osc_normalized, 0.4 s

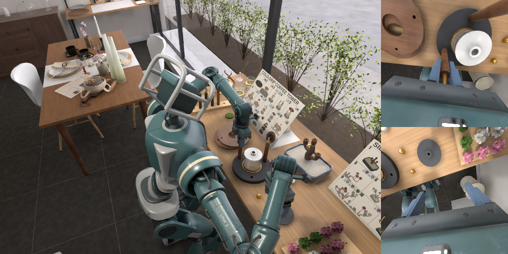R 268 -370 216, 0 0 -100, -12 -99 0, 97. L 358 11 144, 0 -1 -100, -12 -99 1, 19. Base. Camera -167 -745 1053, 25 71 -66, 92 -38 -7

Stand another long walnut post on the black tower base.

[0.000, 0.000, 0.000, 0.000, 0.000, 0.000, -0.76, 0.000, 0.001, -0.035, 0.000, 0.000, 0.000, 0.83, 0.000, 0.000, 0.000]
